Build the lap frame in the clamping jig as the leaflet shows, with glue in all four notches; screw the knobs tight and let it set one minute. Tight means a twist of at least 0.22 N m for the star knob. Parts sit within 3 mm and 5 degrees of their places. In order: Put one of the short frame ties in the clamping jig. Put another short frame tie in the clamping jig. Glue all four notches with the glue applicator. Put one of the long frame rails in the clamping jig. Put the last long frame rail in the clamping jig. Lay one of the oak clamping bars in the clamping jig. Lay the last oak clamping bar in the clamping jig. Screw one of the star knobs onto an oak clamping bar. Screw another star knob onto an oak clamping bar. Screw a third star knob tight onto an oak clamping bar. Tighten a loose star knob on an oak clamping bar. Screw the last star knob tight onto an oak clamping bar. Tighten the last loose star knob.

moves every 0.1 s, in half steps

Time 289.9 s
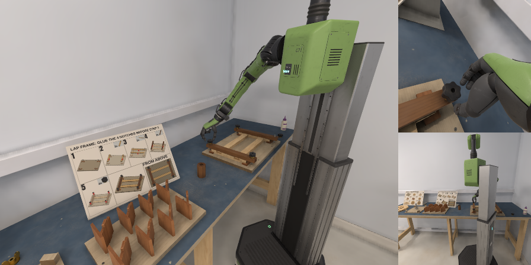C522 R512618519498600500400498501038t515520624i523573625m506573625r490541566e583524554

R496500440501504507500
R510498441i501500500
R521500461500500497500t507506500
R529500490500498494500t502503500
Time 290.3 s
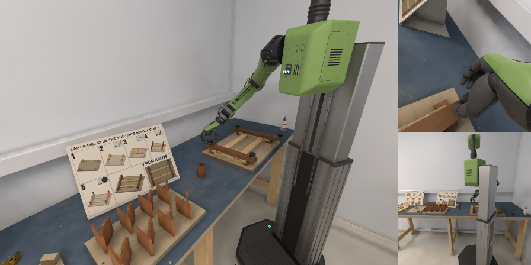C522 R513618509496600501400496503040t515519624i524574625m506574625r490541566e591535548

R529500522499496493500t500501500
R520500547499496490500t499500500
R505502561500500492500
R491504561m498491499
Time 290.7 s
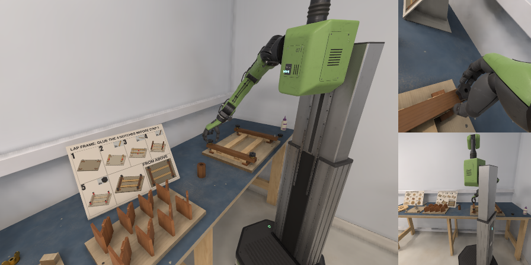C522 R516617515502600500400502500044t515520624i525579626m507580626r490541566e584523554

R482504542501502501500i498495500m499492499
R475500515500500506500i498494499m500498500
R475498479500502511500i499499500m500501500
R480498453501504510500
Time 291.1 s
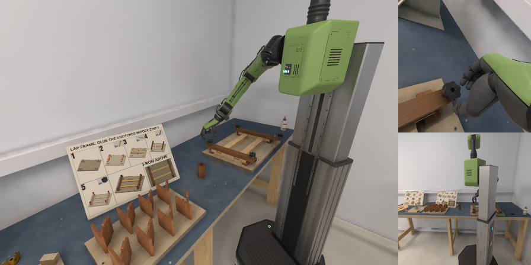C522 R513618521500600500400500501038t515520624i523573625m506573625r490541566e583524554

R495500439501504507500
R509498439
R521500461500500497500t506506500
R529500487500498494500
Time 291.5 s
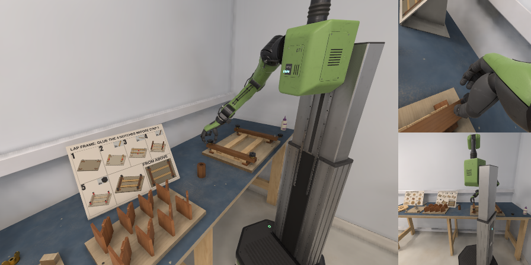C522 R513618509496600501400496503040t515519625i523574626m506574625r490541566e591535548

R521500499t501501500
R510500502499498499500
R503500500t499500500
hold
